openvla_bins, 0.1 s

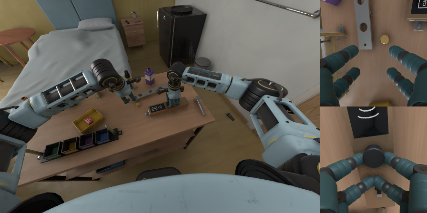R 71 -22 641, 0 57 82, -20 -80 56, 20, tips 18 -18 130, 19 18 131, -19 5 125, -19 -4 126. L -157 -68 556, 7 16 98, 33 93 -18, 41, tips 19 28 131, 19 -28 131, -19 -28 131, -19 28 131. Base. Camera 567, 0 -57 -82

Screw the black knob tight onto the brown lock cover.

127 130 127 128 151 160 11 128 127 129 128 129 130 128 129 130 128 127 130 128 128 128 128 128 128 94 128 128 128 128 128 128 128 128 128 128 128 128 128 128 128
